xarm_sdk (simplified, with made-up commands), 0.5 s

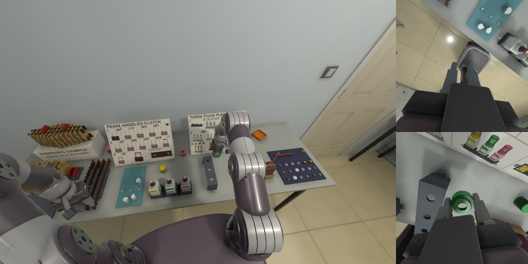R 535 -280 112, 1 0 -100, 43 -90 1, 46. L 306 363 301, 0 -1 -100, 31 -95 1, 22. Base. Camera 21 -18 913, 67 -17 -73, -24 -97 0
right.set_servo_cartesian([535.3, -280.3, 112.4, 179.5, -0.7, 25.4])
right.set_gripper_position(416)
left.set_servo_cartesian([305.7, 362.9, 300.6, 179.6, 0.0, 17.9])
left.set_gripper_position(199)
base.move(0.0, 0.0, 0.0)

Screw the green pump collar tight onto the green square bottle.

right.set_servo_cartesian([487.9, -169.3, 160.5, 179.6, 0.0, 80.4])
right.set_gripper_position(326)
left.set_servo_cartesian([304.8, 362.9, 300.2, 179.9, 0.0, 17.9])
base.move(0.1, 0.1, 0.0)
